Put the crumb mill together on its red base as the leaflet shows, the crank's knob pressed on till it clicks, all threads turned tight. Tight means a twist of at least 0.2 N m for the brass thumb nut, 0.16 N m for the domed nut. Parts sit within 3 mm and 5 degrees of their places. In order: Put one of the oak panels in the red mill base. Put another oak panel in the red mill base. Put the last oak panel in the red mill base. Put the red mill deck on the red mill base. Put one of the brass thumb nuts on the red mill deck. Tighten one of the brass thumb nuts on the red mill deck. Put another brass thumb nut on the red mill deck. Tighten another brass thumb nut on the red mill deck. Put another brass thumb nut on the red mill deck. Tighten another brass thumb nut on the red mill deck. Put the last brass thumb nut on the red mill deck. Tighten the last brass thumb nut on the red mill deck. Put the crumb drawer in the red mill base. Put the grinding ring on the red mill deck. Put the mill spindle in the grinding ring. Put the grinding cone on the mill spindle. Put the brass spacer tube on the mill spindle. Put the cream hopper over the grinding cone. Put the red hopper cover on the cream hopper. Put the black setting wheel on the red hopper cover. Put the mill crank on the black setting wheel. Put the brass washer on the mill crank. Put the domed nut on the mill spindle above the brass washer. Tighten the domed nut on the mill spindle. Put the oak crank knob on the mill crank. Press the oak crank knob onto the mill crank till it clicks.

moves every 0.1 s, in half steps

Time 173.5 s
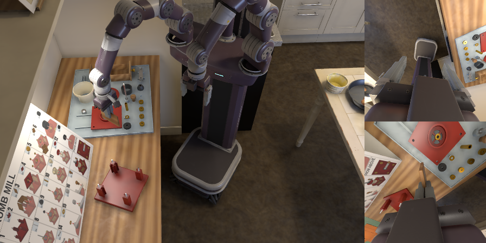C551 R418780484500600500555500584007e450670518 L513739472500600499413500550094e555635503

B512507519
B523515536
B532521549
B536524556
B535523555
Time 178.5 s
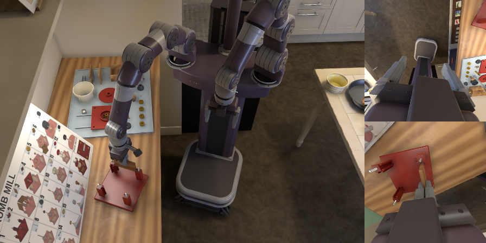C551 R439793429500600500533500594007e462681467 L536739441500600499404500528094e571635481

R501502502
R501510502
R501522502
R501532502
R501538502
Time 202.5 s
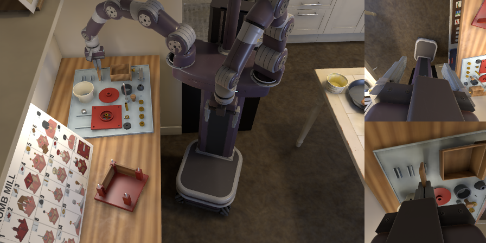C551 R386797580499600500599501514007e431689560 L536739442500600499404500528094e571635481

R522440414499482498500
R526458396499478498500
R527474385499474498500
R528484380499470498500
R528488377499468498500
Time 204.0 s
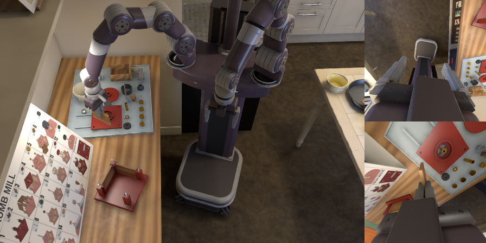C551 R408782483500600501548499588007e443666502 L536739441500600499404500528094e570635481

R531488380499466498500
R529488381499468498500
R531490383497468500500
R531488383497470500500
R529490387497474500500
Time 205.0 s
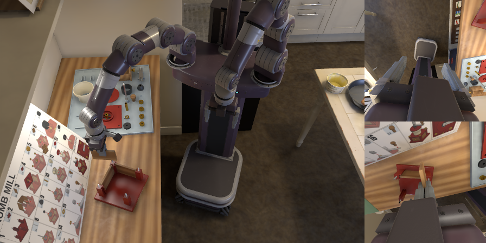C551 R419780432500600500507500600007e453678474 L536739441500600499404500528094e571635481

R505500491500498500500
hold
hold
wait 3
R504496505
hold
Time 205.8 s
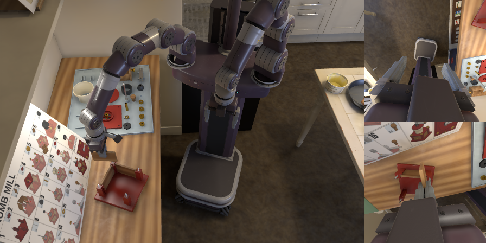C551 R419780431501600500506500600007e453678473 L536739441500600499404500528094e571635481

hold
hold
B501501500
B504505497
B510512492
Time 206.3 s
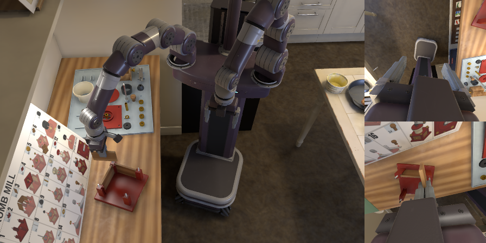C551 R419780431501600500507500600007e454678473 L536739440500600499404500529094e571635480

B518521486
B526529480
B532536476
B537541472
B541545469
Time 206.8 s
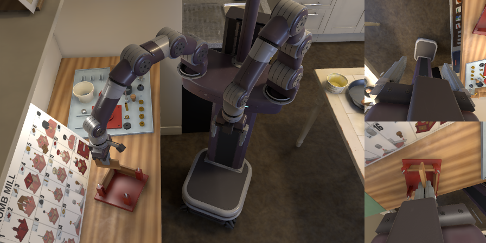C551 R424780421500600500516500599007e461678461 L542739419500600499407500537094e579635458

B542547468
B543547468
B542546468
B539543470
B535539473
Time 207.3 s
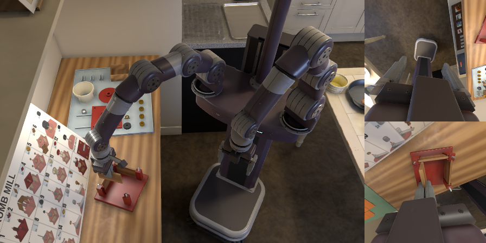C551 R429780407500600500527500596007e470678442 L545740391500600500412500548094e586635426

B530534478
B524527482
B517519487
B509510493
hold
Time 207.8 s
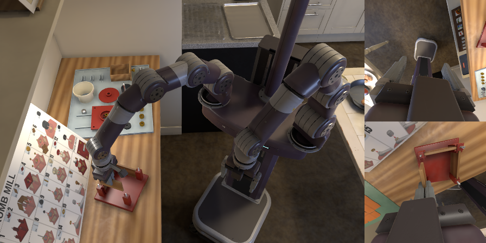C551 R430780400500600501532499595007e474678432 L546740379500600500415500553094e589635409

hold
hold
hold
hold
hold
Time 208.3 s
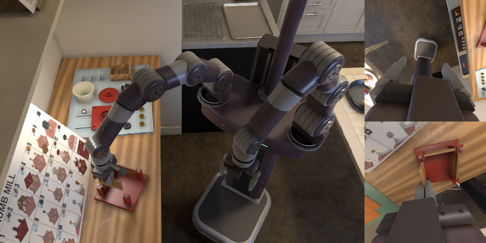C551 R430780401501600500532500595007e474678432 L545739380500600499415500553094e589635408

hold
hold
hold
hold
hold
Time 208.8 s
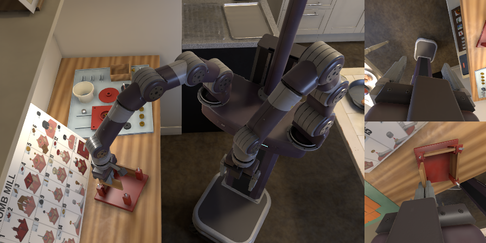C551 R430780401501600500532500595007e474678432 L545739380500600499415500553094e589635409

hold
hold
hold
hold
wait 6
R503504500
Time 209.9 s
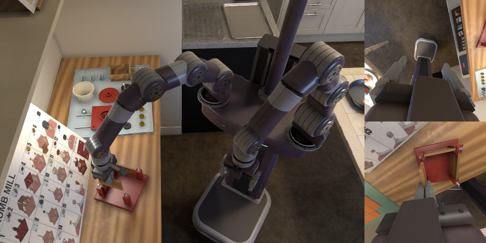C551 R430780401501600500532500595007e474678432 L545739380500600499415500553094e589635409

R502512499
R500526497
R500534497
R500528497
R502516499
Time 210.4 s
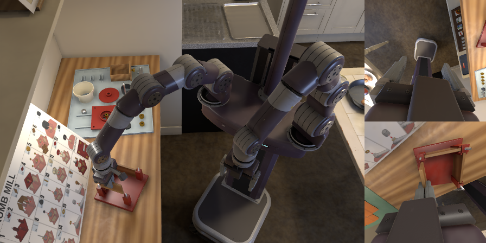C551 R429787400501600500532499595007e472684431 L545739380500600499415500553094e589635408

R503508500
R503504500
R503506500
R503510500
R503512500
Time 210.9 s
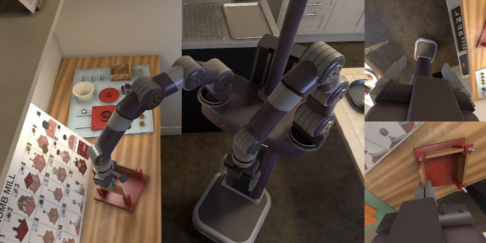C551 R429790400501600500532500595007e472686430 L545739380500600499415500553094e589635409

R503512500
R503508500
R503504500
hold
hold
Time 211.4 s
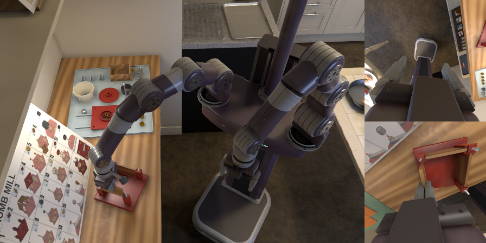C551 R429793400501600500532500595007e471688430 L545739380500600499415500553094e589635409

hold
R503502500
R503508500
R503520500
R503530500
R504538502
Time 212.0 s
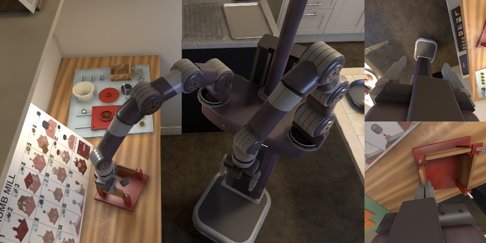C551 R430798400501600500532499595007e471692430 L545739380500600499415500553094e589635409

R501538502
R501534502
R503526500
R503516500
R503506500
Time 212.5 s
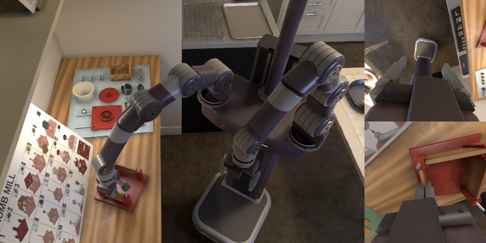C551 R429806400501600500532500595007e470700429 L545739380500600499415500553094e589635409

hold
hold
R503500500500500500540
R503500500500500500540
R501498502500500500532
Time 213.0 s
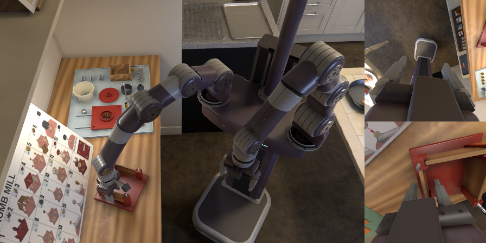C551 R430807400501600500532500595047e470700429 L545739380500600499415500553094e589635408

R501496502
R503494500
R503490500
R504478502
R504462502
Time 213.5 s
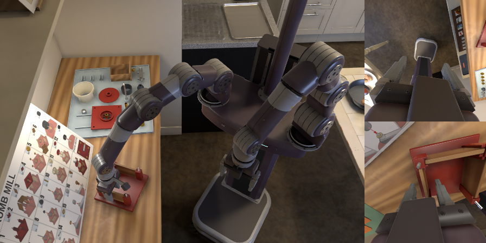C551 R429804400501600500532500595051e470698429 L545739380500600499415500553094e589635409

R499450516500504500500
R493448541500510500500
R487450568498514501500
R481454590498520501500
R477464604500524500500
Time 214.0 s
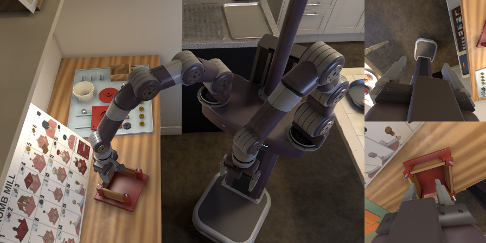C551 R426791417499600498544502590051e469684438 L545739380500600500415500553094e589635408

R476478610500526500500
R476494612501528502500
R477506614501530502500
R476514612500530503500
R477520614500530503500
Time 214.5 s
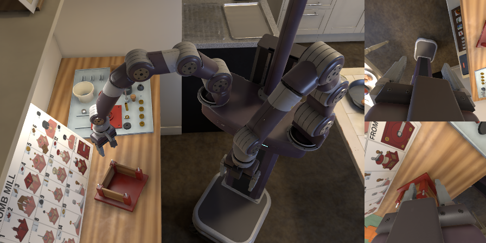C551 R419792447498600498567503574051e464680456 L545739380500600500415500553094e589635408

R478522616501530502500
R477520614501528502500
R474520614501528504500
R475520615501528504500
R475520615502528503500
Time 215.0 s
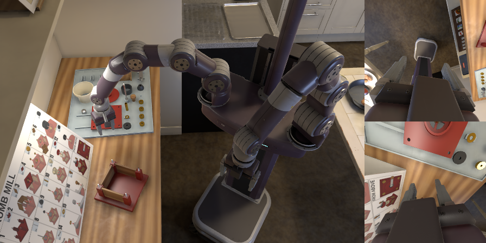C551 R412798478495600498584505554051e460686475 L545739380500600499415500553094e589635408

R477520614502528503500
R477520611502526503500
R478520606501524504500
R480516592501520504500
R486512574501514502500
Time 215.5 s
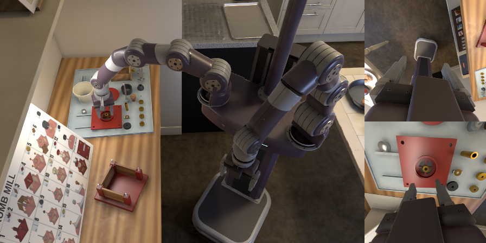C551 R406803506493600499594506534051e458696492 L545739380500600499415500553094e589635408

R492508552501510502500
R496504531
R498500514501504502500
hold
hold
hold
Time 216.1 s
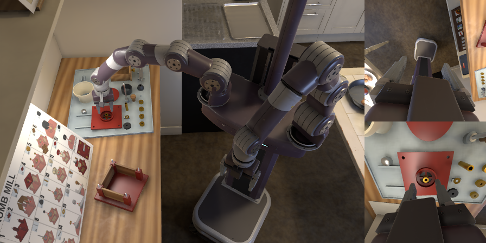C551 R405805511493600500595507530051e458700496 L545739380500600499415500553094e589635408

hold
hold
hold
R503498500500500500538
hold
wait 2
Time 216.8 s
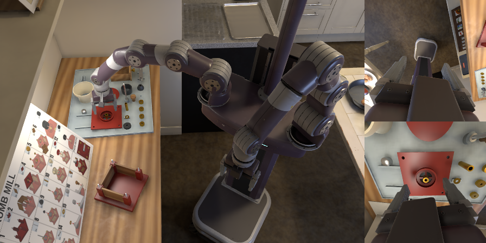C551 R405805511493600500595507530089e458700496 L545739380500600499415500553094e589635408

R502500499
R502506499
R501518502
R501534502
R501538502498498501500
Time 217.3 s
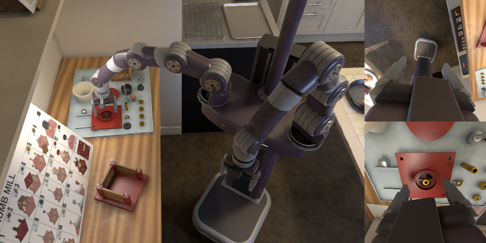C551 R404809511493600500595506530089e458705496 L545739380500600499415500553094e589635408

R500536500
R500526500
R503514500
hold
hold
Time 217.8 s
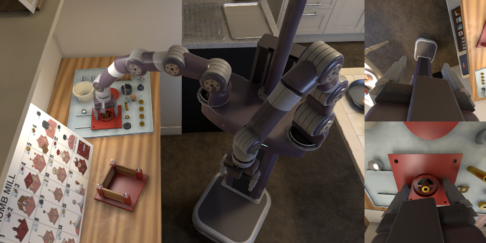C551 R404816512493600499595507531089e458711497 L545739380500600499415500553094e589635408

hold
R502498499500500500460
R502498499500500500460
R503498500500500500460
R503498500500500500490
R503496500500500500490
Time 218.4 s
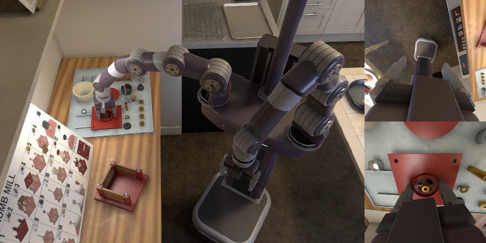C551 R404816512493600499595507531069e458712497 L545739380500600499415500553094e589635408

R503492500500500500490
R505480496
R506462488500496500500
R507450467501490502500
R515444438502482499500
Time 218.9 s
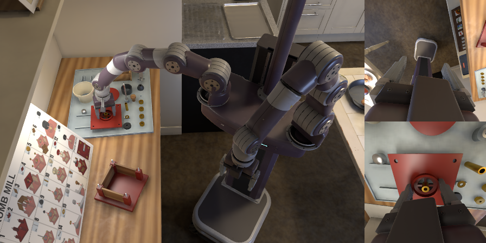C551 R405810508493600499594507534069e458704495 L545739380500600499415500553094e589635408

R521446413500474497500
R522448397500468497500
R525448389500464497500
R527446388500464497500
R525448389500464497500
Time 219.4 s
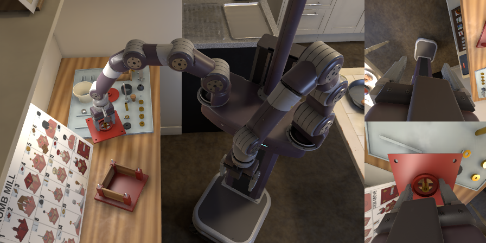C551 R410799483495600499581505558069e459686478 L545739380500600499415500553094e589635408

R525448389500462497500
R526452386500462497500
R526460384500460497500
R526474381500458497500
R525486379500458497500
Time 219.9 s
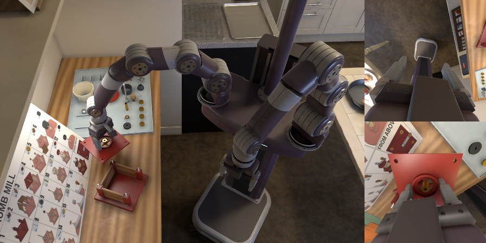C551 R417787449498600499551502586069e464678459 L545739380500600499415500553094e589635408

R526492381502460499500
R525496389500462500500
R523500406499468498500
R517504424500474500500
R514504446500482500500
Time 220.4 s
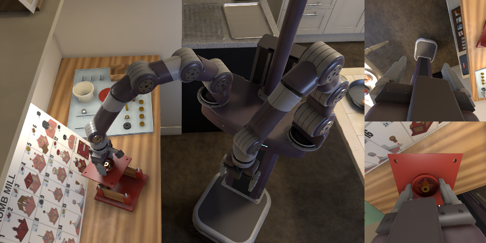C551 R422788423500600500522500598069e467682442 L545739379500600499415500553094e589635409

R508500468500490500500
R506496485
R504496495500498500500
hold
hold
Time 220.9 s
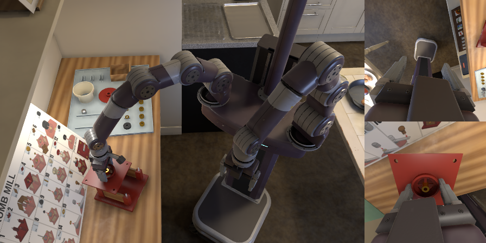C551 R423790417500600501515499599069e468684440 L545739380500600499415500553094e589635409

R503492500
hold
hold
R504492502
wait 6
R509494498
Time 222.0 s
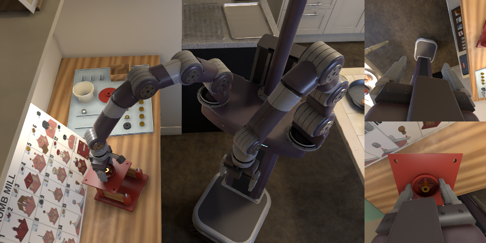C551 R423790417500600501515499599069e468683440 L545739380500600499415500553094e589635409

R516494498
R528496496
R538498496498500501500
R542500495
R542500495499500498500
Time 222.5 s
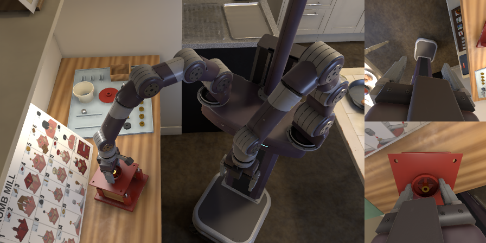C551 R431791415500600500515500599069e471680438 L545739380500600499415500553094e589635409

R530498497
R519496498
R510496500
R504498499
R503504500
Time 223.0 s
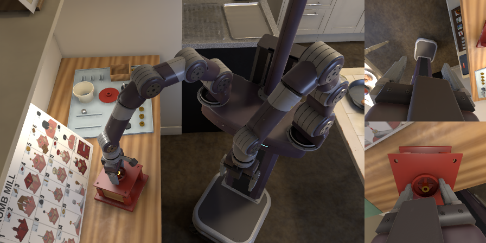C551 R435792415500600500515500599069e472680437 L545739380500600499415500553094e589635409

R503506500
R503504500
R503500500
hold
R504494502
hold
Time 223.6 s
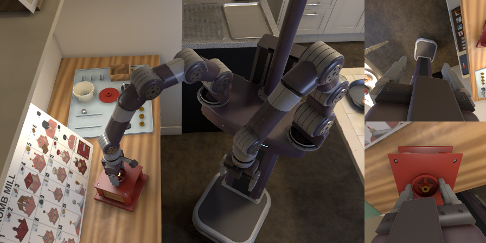C551 R435794415500600500515500599069e472682437 L545739380500600499415500553094e589635409

hold
R503496500
R503498500
R503500500
R503504500
R503506500
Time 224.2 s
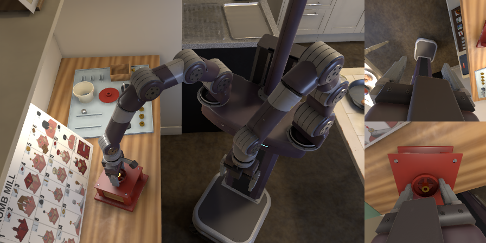C551 R435796414500600500515500599069e471683437 L545739380500600499415500553094e589635409

R503504500
R503500500
R504498502
hold
hold
hold
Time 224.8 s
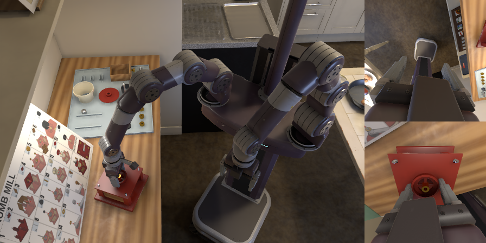C551 R435798415500600500515500599069e471684437 L545739380500600499415500553094e589635409

hold
R503496500
hold
hold
R501500502498500501513
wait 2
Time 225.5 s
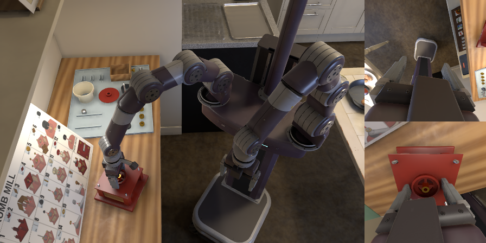C551 R434798415500600500515500599082e471685437 L545739380500600499415500553094e589635408

hold
R504496502
R504490502
R502476503
R502458506
R500456530500498500500
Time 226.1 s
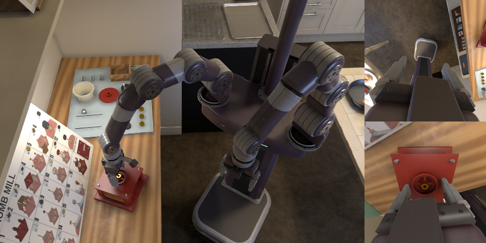C551 R434795415500600499515501599082e472680438 L545739380500600499415500553094e589635408

R494468568
R490482599500498500500
R488492615
R490500621503498500500
R493504625
